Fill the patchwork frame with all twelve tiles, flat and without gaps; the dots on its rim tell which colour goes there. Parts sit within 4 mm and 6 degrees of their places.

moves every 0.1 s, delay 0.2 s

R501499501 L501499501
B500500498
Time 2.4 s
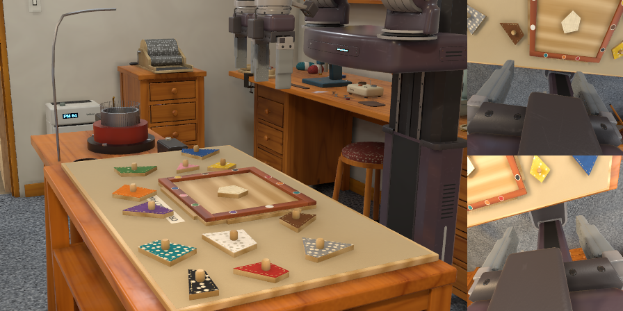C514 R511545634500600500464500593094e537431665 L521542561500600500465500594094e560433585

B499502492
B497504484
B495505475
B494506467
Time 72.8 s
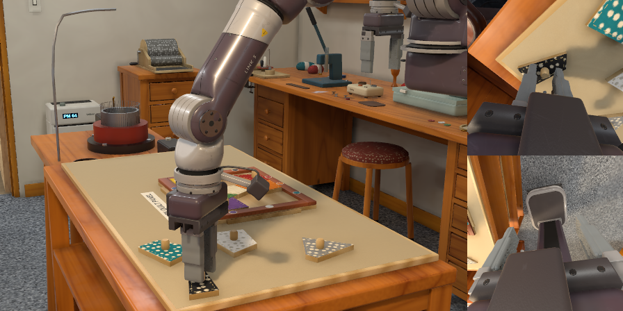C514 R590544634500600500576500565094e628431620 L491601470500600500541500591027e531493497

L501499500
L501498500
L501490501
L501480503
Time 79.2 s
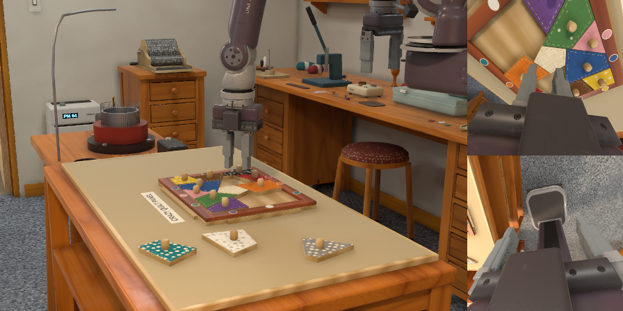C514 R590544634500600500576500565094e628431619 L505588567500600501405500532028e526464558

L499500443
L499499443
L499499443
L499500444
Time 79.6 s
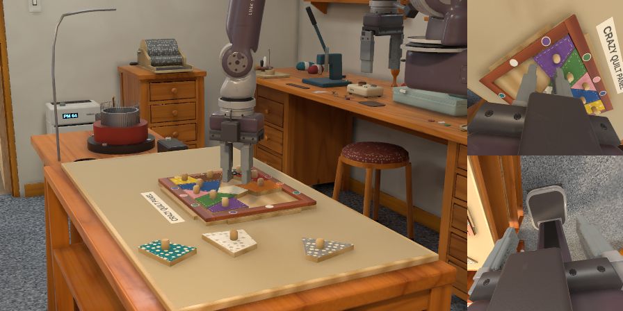C514 R590544634500600500576500565094e628431620 L504588542500600501405500532028e525464539

L500502447
L500505453
L500510465
L500514475
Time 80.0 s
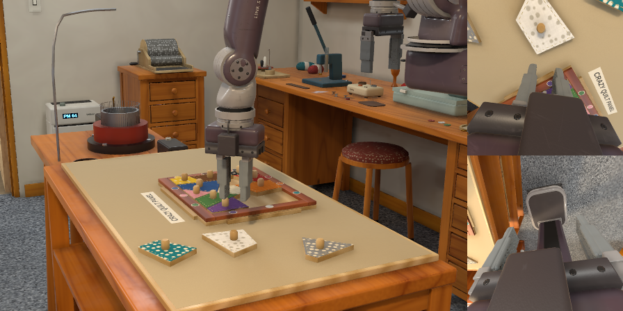C514 R590544634500600500576500565094e628431620 L504589519500600501405500532028e527466522

L500514486
L501511495
L501506500
hold
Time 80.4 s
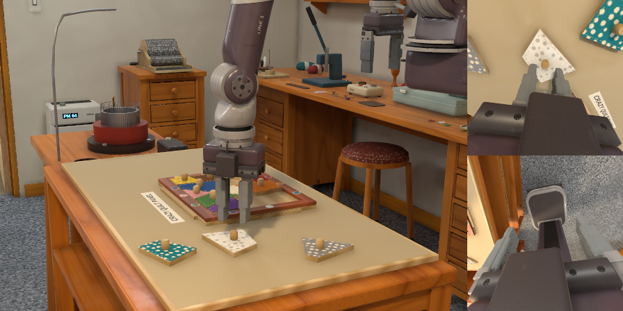C514 R590544634500600500576500565094e628431620 L504595509500600501405500532028e527472517

hold
hold
L502507499
L502514499
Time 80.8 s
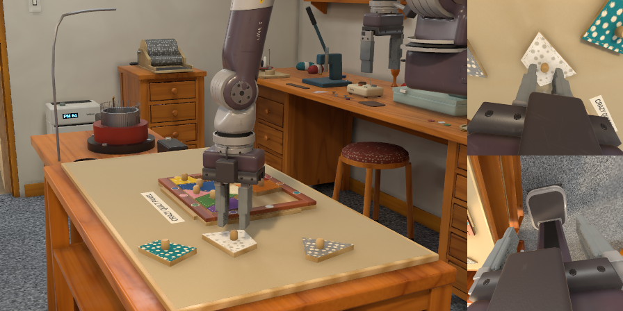C514 R590544634500600500576500565094e628431620 L503596510500600500405500532028e526473517

L502512500
L501506500500500501472
hold
L501499500
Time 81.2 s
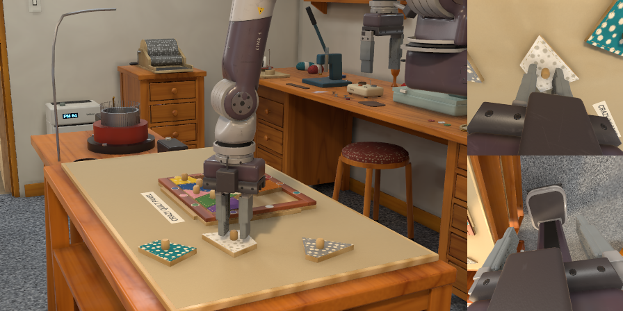C514 R590544634500600500576500565094e628431620 L504601509500600500405500532028e525477517

hold
L501497500
L501489500
L502480502500501500500
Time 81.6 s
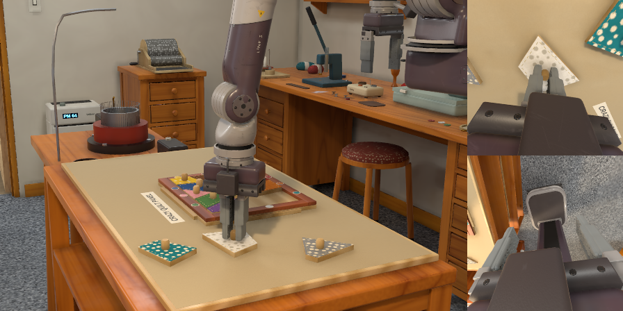C514 R590544634500600500576500565094e628431620 L504601509499600500405499532013e525477517

L503476509500505500500
L505476516500510499500
L505482518500521499500
L505489518500531500500
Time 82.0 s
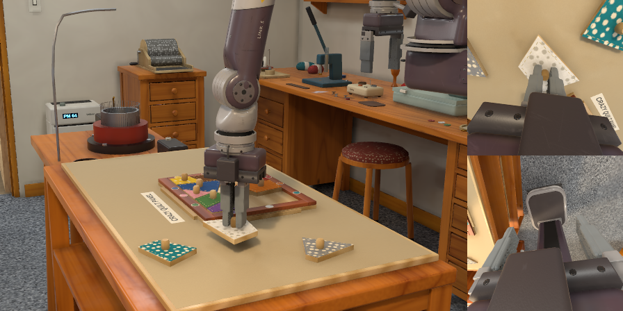C514 R590544634500600500576500565094e628431620 L504593512499600500407499537013e527468520

L505494519500536500500
L505496519500536500500
L506497519500536500500
L505498519500536500500
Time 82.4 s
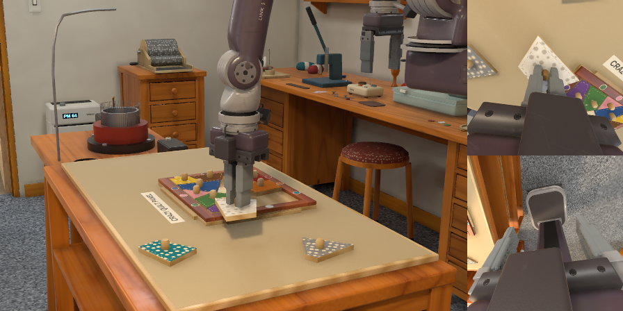C514 R590544634500600500576500565094e628431620 L506589521500600500439500580013e527465526

L506499520500536500500
L505499520501537500500
L505499519501537500500
L505499519500536500500
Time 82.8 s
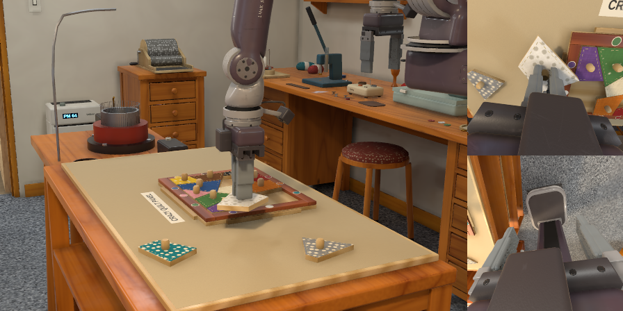C514 R590544634500600500576500565094e628431620 L508588529500600500484500599013e527464532

L506499520500536500500
L506499520500536500500
L505498519500536500500
L505498519500536500500
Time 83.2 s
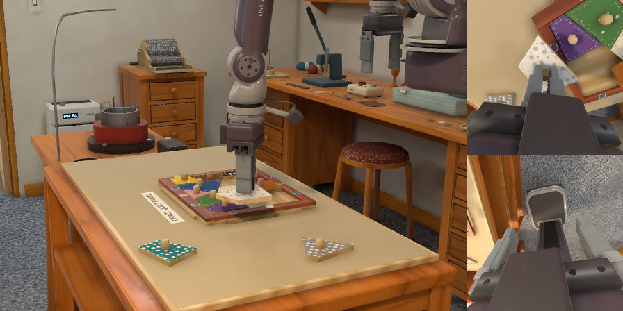C514 R590544634500600500576500565094e628431620 L510588539500600500545500589013e527463539

L505499519500536500500
L505499519500537500500
L506499519500537500500
L506500520500536500500
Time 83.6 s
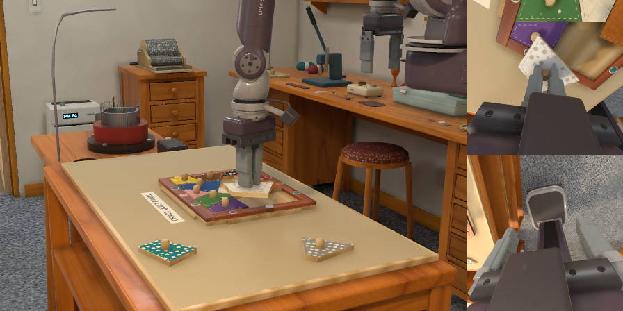C514 R590544634500600500576500565094e628431619 L511588546500600500581500558013e527463546

L505502519500536500500
L505504518501535500500
L505508515501527500500
L504511511500518501500
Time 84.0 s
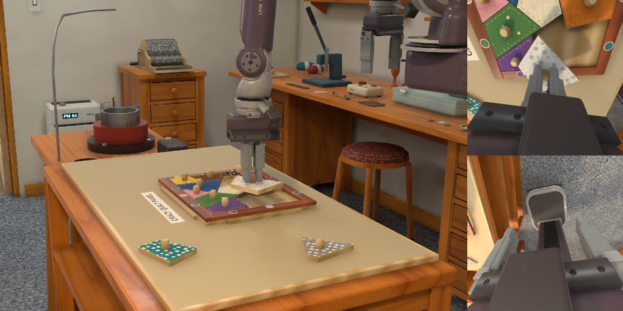C514 R590544634500600500576500565094e628431619 L513589555500600500600500506013e527464553

L502511506500509501500
L501509502500503500500
hold
L502500500
